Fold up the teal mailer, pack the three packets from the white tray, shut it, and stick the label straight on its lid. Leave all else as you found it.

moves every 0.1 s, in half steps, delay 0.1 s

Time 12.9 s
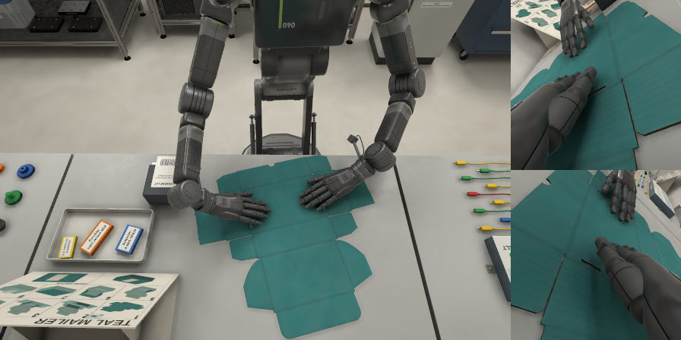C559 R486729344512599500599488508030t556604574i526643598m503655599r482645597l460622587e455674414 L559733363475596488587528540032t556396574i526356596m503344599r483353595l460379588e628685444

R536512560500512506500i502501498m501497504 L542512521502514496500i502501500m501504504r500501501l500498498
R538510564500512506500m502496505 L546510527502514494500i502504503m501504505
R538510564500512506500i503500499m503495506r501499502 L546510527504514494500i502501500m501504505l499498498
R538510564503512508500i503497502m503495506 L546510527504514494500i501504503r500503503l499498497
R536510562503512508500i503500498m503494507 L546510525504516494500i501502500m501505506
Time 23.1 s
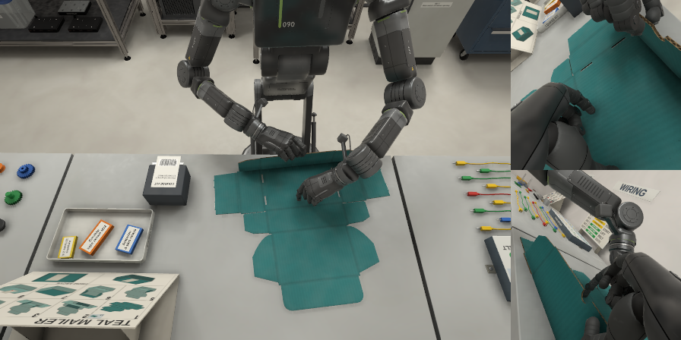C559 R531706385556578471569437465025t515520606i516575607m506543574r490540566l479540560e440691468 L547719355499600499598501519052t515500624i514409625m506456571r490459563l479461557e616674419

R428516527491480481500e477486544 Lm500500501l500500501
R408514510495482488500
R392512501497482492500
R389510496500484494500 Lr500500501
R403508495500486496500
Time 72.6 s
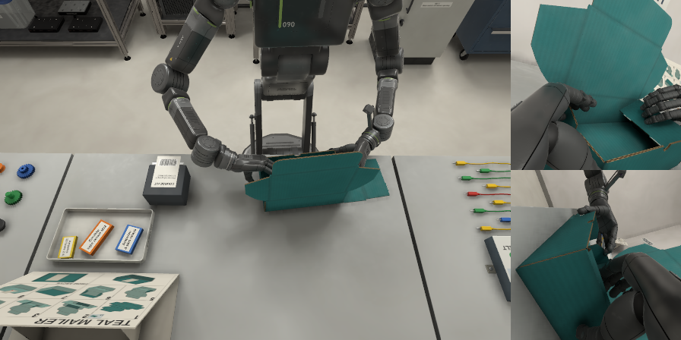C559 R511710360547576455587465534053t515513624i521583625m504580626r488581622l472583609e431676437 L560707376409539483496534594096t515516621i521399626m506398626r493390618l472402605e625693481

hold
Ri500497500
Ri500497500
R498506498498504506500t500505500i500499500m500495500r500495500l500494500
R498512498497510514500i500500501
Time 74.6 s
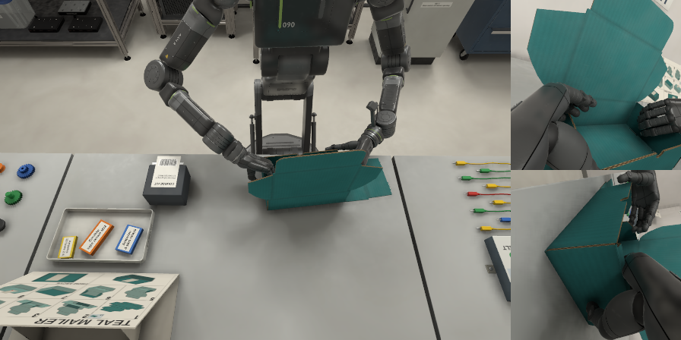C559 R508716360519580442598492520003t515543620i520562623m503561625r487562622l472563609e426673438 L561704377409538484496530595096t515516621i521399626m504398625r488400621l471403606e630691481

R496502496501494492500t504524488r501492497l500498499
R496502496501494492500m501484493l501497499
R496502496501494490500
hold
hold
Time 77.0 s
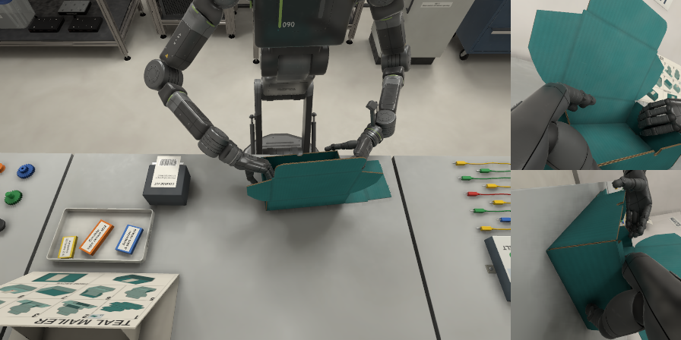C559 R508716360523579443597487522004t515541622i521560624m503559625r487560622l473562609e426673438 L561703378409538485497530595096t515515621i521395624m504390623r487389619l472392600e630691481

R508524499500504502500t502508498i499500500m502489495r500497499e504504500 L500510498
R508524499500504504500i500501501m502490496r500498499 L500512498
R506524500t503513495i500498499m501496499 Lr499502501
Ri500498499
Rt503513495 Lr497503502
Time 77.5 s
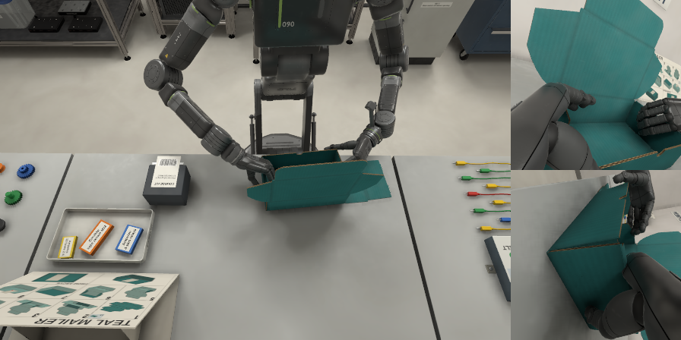C559 R508717360521579443597489520005t514539622i521560623m504558625r487559621l473562609e426673438 L561704378409539484497531595096t515515621i521395624m504390623r489388619l472392600e628691481

R506520500r500499500 Lr497504502
Rt503512496
Lr496504502
L504504498t500503499i500493497m500497499r496502500l500498499
L516490499504504498500t500506497i500487493m500494497r496498498l500495497
L530476500505508492500r496497497
L550466501506520478500i500491495r497497498
L564464504506530466500r501497499
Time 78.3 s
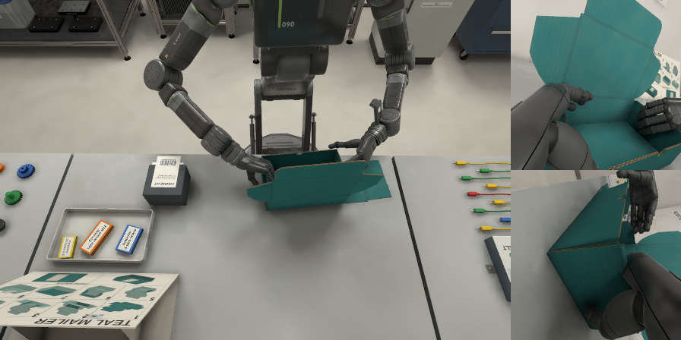C559 R508717360521579443597489519005t514539622i521560623m504559625r487560621l473562609e426673438 L566701379411545491505529596096t515521618i521386621m504385621r485386617l472389598e637686478

L570468503507534459500l501500500
Rt503513496i500498500m500494499 L562472504508532463500r502499500l500499499
L538482501504522476500
Rm500494498
L502500498l499497498
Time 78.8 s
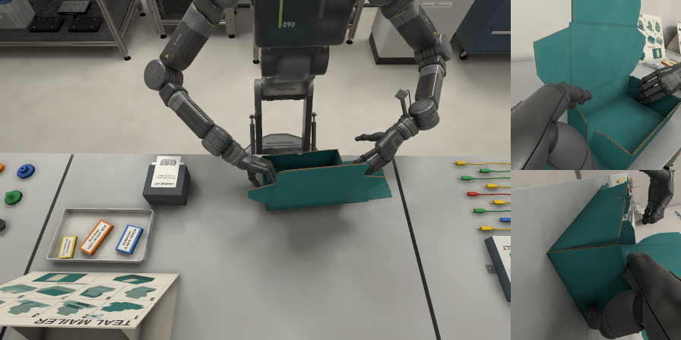C559 R509717360521580443597489519005t514539623i521559624m504558626r487560621l473562609e426673438 L578696381425566511531521593096t516521618i521386621m504384620r487384617l472390598e652673469

hold
hold
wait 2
L502502496
hold
hold
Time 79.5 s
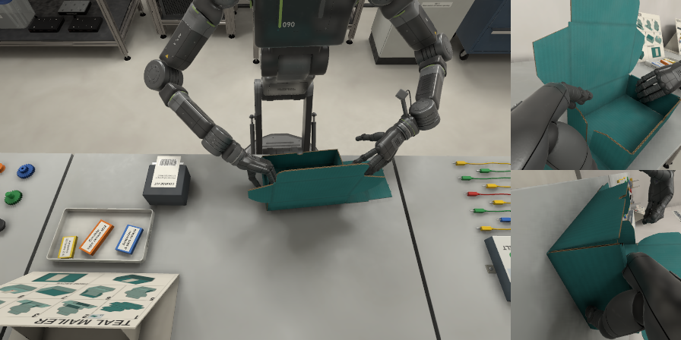C559 R509717360520580443597489519005t513539623i521559624m504558625r487560621l473562609e426673438 L578696381425565510531521593096t516521618i521386621m504384620r487384617l471387596e652674469

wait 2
Lt500498502i500500499m500502501r500501500l500501500
Lt500495504i500504502m500505503r500503502l500502501
Lt500491505i500506503m500507504r500506503l500504503
Li500505502m500507503r500507504l500506505
Lm500505502r500506503l500504503
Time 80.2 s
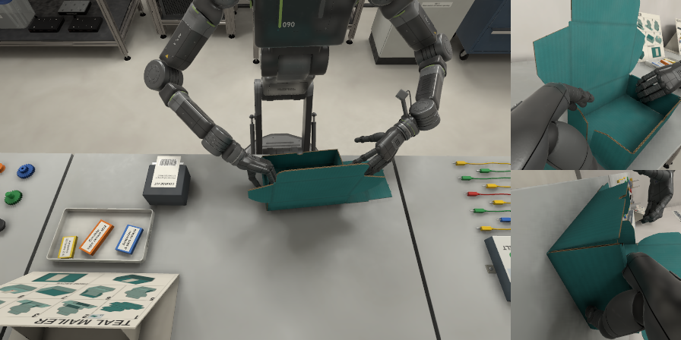C559 R509717360520580443597489519005t513539623i521559624m504558625r487560621l473562609e426673438 L578696381425565510531521593096t515514622i521392623m504391624r487390620l471391599e652674469

Ll500504503
hold
hold
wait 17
R500500498500500500500
hold
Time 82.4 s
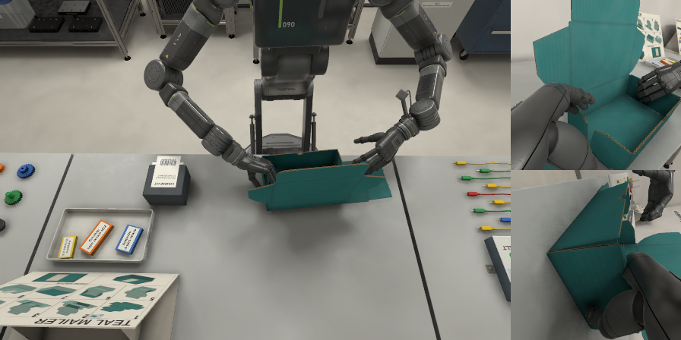C559 R509717360520580444597489519005t514539623i521560624m504559626r487560621l473562609e426672437 L578696381425565510531521593096t515512623i521394624m504394625r487393621l472395602e652674469

hold
R502502498t503513495i500496499m501492497r501498499
hold
hold
R500500500500500500500
hold
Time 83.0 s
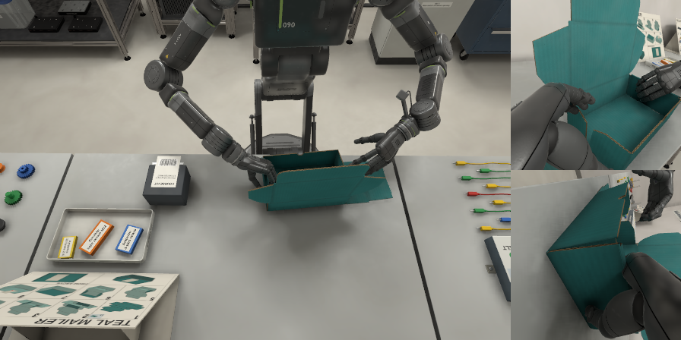C559 R509717359520580443598489519005t514539623i521560624m505559626r488560621l473562609e426672437 L579696380425565510531521593096t515512623i521394624m504394625r487393621l472395602e652674469

hold
hold
R500498500500500500500
hold
hold
hold
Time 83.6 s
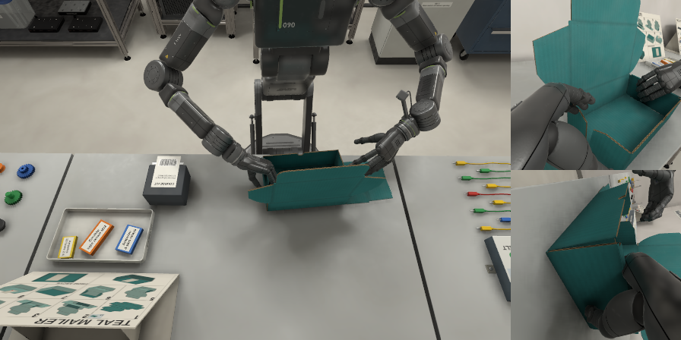C559 R509716359520580444598490519005t514539623i521560624m505559626r488560621l473562609e426672437 L579696380425565511531521593096t515512623i521394624m504394625r487393621l472395602e652674469

Rt501510497i500497499m500494498r500499500 L524502492480510497500t500493501i500508501m500504500r500504500l500502501
Rt500503499i500499499m500498499r500499500 L549508487459520493500t500487501i500513501m500509500r500510500l501507504
Rt500499500i500501500m500501500r500501500l500501500 L565512484447526492500t499485501i500514501m500512500r500513500l501508504
Rt500499500i500502500m500501500r500502500l500502500 L565514484445528492500t499488500i500513500m500512500r500512500l501507503
Rt500498500m500502500r500503500l500503500 L565514482445528492500t500488500i500512500m500512500r500513500l500508503
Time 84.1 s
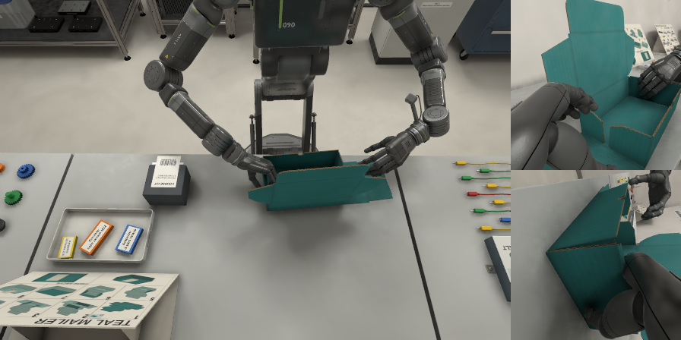C559 R509716359520580444598489519008t514537623i521561624m505560626r488561621l473563609e426672437 L590699377429571500546546576073t515496624i521411625m504407625r487407621l473404606e648678470

R498502500t500498500i500503501m500502500r500503500l500503500 L565512482445528490500t500495500i500505500m500512500r500512500l500507503
R496512500t500492500i500507500m500508499r500506500l500506500 L565512482445528490500t500494500i500505500m499505500r500505500l500511502
R494520502498500498500t501491501i500507501 L565514482445528490500m499505500r500504500l500508501
R492520503i500504501l499504500 L561518482447528492500t500495500m500501500l500505500
R490520501t501496501i500500501m500501500 L553520482453526491500t501483498i500509499m500505499
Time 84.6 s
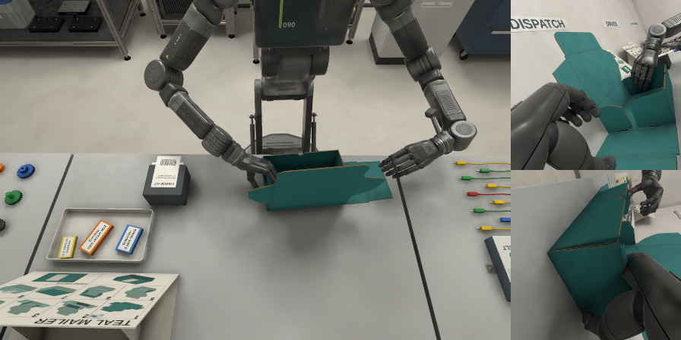C559 R509717359521580443597488519025t515529624i521569625m505568625r488568622l473569609e426673438 L606703372433572483564568536053t515487624i521420625m504418625r487418621l473417609e643680461

R488518501t500498500 L533526486466518494500t500498500i500502500m500501500
R486518501t500498500 L513532489480512495500t500504500i500498500m500501500
L492542495492506497500
R492518501 L482542495
L484530497500500498500
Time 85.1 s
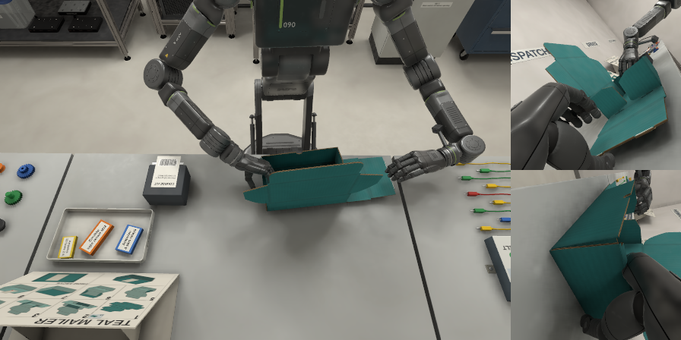C559 R507717359521580444597488519027t515526624i521568625m505568625r488568622l472570609e426672438 L610711370433570477569571517051t515486624i521420625m504420625r487419621l473417609e640681453

hold
hold
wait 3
L498498500
hold
L498498500
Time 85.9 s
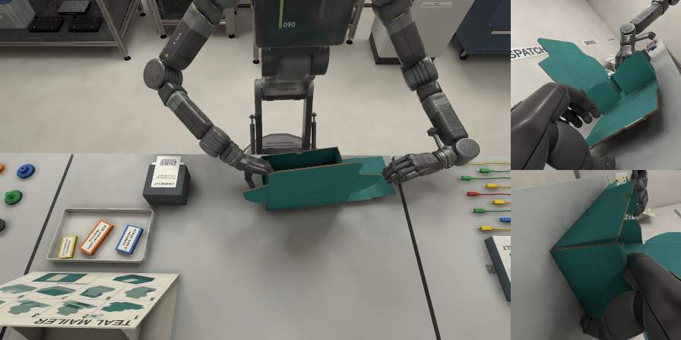C559 R507717359521580444597488519027t515526624i521568625m505568625r488568622l472570609e426672438 L609713370433571477569570517051t515486624i521420625m504420625r487419621l473417609e639682453

hold
hold
L480500495
L464498494
L460492495
L472480496
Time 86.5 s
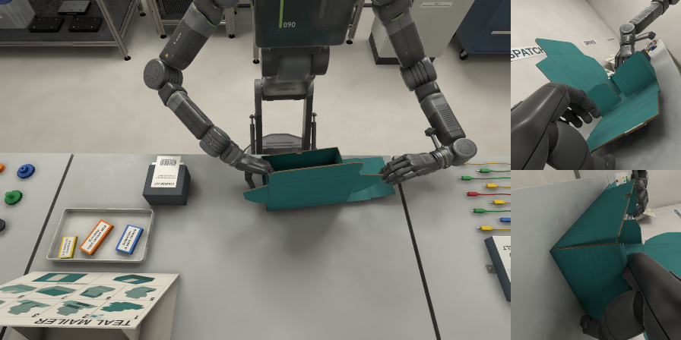C559 R507717359521580444597488519027t515526624i521568625m505568625r488568622l472570609e426672438 L605713369433571477569570517051t515486624i521420625m504420625r487419621l473417609e638683454

R498518500 L480462497e509496509
R502520502 L486446497e517492511
R506520502 L482438497e515492509
R508520501 L476442496e508494505
R508520501 L468448494e504496502
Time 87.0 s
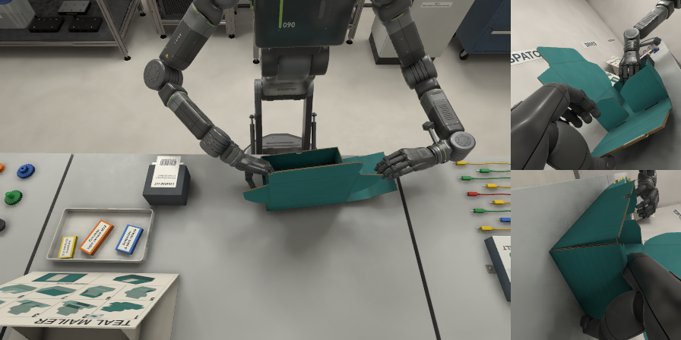C559 R508717359521580444597487519027t515526624i521568625m505568625r488568622l472570609e426673438 L600702369434571477569570517052t515487624i521420625m504420625r487419621l473417609e640682456

R508522503 L461454493
L449460491502500496500
L437462490503500490500
L429462489503498484500t500498500
L425462489505498482500
